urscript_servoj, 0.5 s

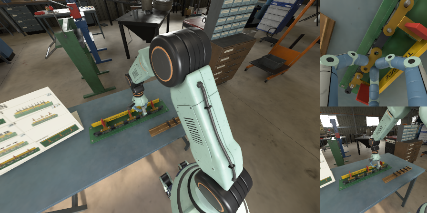R joints -9 28 99 0 51 9, 461 83 58, -11 1 -99, 99 -1 -11, 12, tips 0 -19 133, 9 7 132, -10 7 131. Torso joints 261. Base. Head -28 52. Camera 40 175 643, 54 -29 -79, -47 -88 0
servoj([-0.1584, 0.4851, 1.7196, 0.0074, 0.8968, 0.1602])
rq_move(233)
set_thumb([0.000, -0.019, 0.133])
set_index([0.009, 0.007, 0.132])
set_middle([-0.010, 0.007, 0.131])
set_torso([0.261])
set_base([0.000, 0.000, 0.0000])
set_head([-0.4892, 0.9069])

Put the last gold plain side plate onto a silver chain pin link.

servoj([-0.1582, 0.5022, 1.7319, 0.0060, 0.8647, 0.1627])
rq_move(254)
set_thumb([0.000, -0.015, 0.131])
set_index([0.008, 0.004, 0.130])
set_middle([-0.009, 0.005, 0.130])
